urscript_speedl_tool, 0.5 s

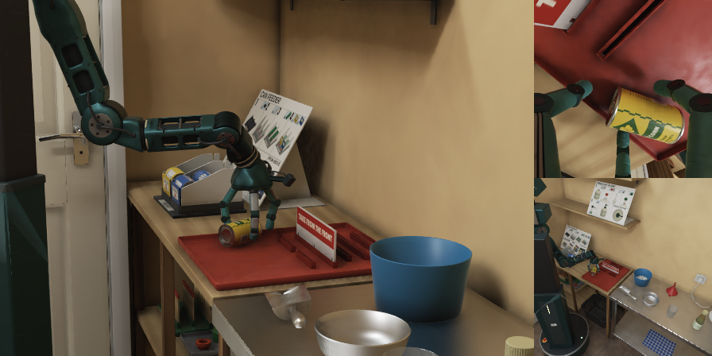R -32 552 1954, -1 100 0, -79 -1 -61, 87, tips 0 -52 152, 45 26 152, -45 26 152. Base. Camera 587, 0 22 98, 100 -1 0

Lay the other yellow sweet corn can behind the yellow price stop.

speedl(in_tool([0.023, 0.043, 0.000, 0.00, 0.01, 0.54]), a=5)
rq_move(103)
set_thumb([0.000, 0.000, 0.000])
set_index([0.000, 0.000, 0.000])
set_middle([0.000, 0.000, 0.000])
set_base([0.000, 0.000, 0.000])
